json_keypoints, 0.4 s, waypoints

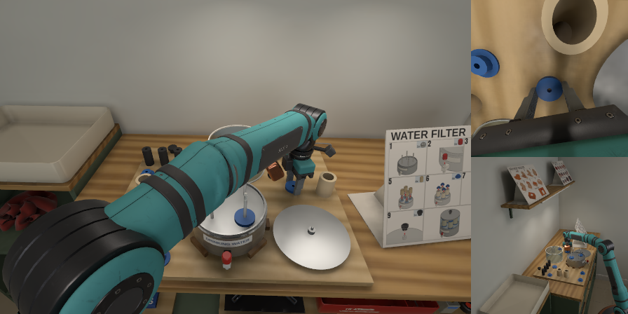R 570 -636 32, 0 1 -100, -100 0 0, 47. Camera 65 -326 573, 77 -19 -61, -23 -97 1
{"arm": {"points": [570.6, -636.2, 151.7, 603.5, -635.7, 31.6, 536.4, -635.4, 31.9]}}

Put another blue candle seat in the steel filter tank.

{"arm": {"points": [570.3, -635.3, 163.2, 599.5, -634.8, 43.1, 540.2, -634.6, 43.4]}}
